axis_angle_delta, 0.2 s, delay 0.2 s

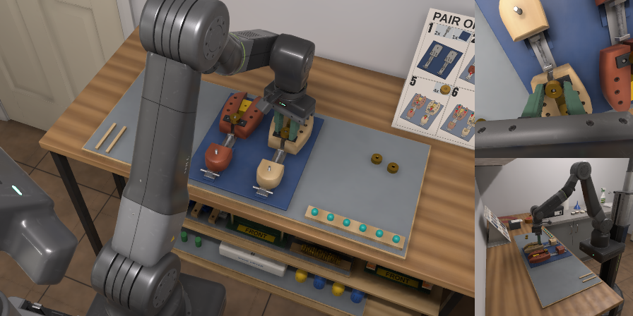R 534 -162 81, 0 0 -100, 39 92 0, 30. Base. Camera -282 -285 993, 60 18 -78, 28 -96 0

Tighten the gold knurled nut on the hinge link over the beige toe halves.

position: 0.0 0.0 0.0; rotation: -0.05 -0.25 -0.97 0.4; gripper: 0.0
